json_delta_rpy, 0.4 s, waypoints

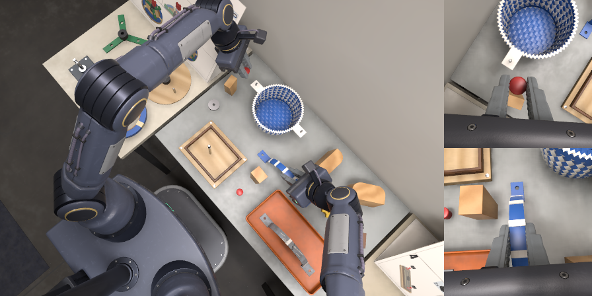R 504 -101 887, -1 57 -82, 100 0 0, 17. L 592 195 987, 19 -36 -91, -88 -47 0, 20. Base. Camera 280 -59 1805, 14 15 -98, 75 -66 0

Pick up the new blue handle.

{"right": {"position": {"x": -1.0, "y": -0.5, "z": 7.4}, "rotation": {"roll": -0.2, "pitch": 0.2, "yaw": -0.5}, "grip": 0.00}, "left": {"position": {"x": 0.7, "y": 0.2, "z": -0.5}, "rotation": {"roll": 0.1, "pitch": -0.2, "yaw": -0.8}, "grip": 0.00}, "base": {"forward": 0.1, "left": 0.0, "turn_left": 0.0}}
